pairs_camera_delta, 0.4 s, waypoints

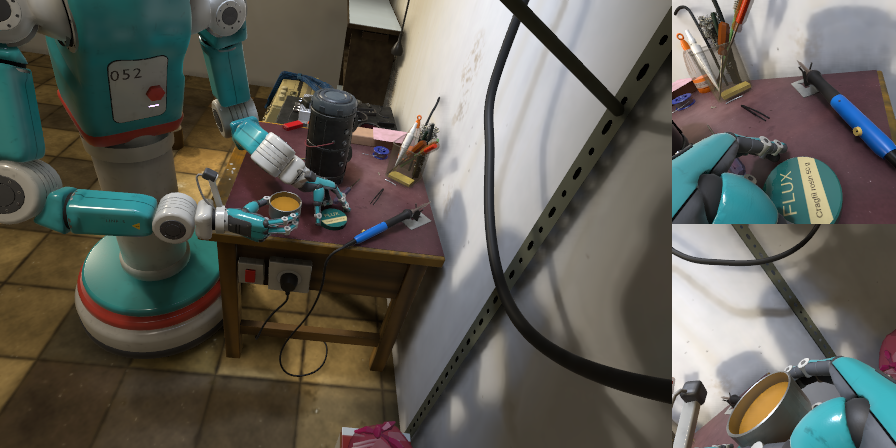R -87 -26 626, 69 -39 61, 70 58 -42, 46, tips 10 4 82, 15 59 83, 4 60 83, -7 28 37, -15 28 33. L -6 -18 745, 29 93 21, -72 36 -60, 63, tips 10 8 81, 16 -68 83, 4 -70 83, -7 -27 43, -14 -26 39. Camera 928, 14 -76 -64

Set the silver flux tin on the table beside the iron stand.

R: position x=+8 y=-5 z=+7 grip=-15 thumb thumb_x=+2 thumb_y=+30 thumb_z=-6 index index_x=+0 index_y=-14 index_z=-1 middle middle_x=+0 middle_y=-16 middle_z=-3 ring ring_x=+0 ring_y=+0 ring_z=+0 little little_x=+0 little_y=+0 little_z=+0 | L: position x=+9 y=-45 z=-39 rotation rx=-0.1 ry=+0.0 rz=+0.0 thumb thumb_x=+0 thumb_y=+0 thumb_z=+1 index index_x=+0 index_y=-1 index_z=+0 middle middle_x=+1 middle_y=+0 middle_z=-1 ring ring_x=+0 ring_y=+1 ring_z=+1 little little_x=+0 little_y=+0 little_z=+0
